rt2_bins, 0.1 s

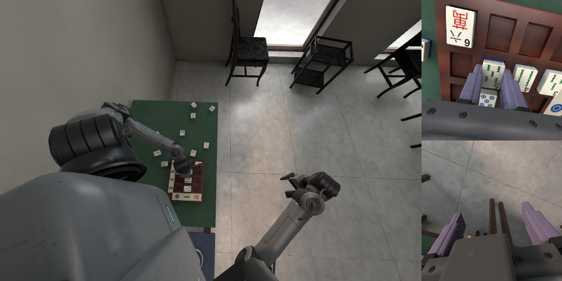R 535 -119 218, 0 0 -100, 0 -100 0, 94. L 139 236 43, 0 0 -100, -54 -84 0, 31. Base. Head 59 69. Camera 189 48 928, 19 31 -93, 86 -51 0

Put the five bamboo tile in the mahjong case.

0 128 128 128 128 128 128 0 128 128 128 128 128 128 131 128 128 128 128 128
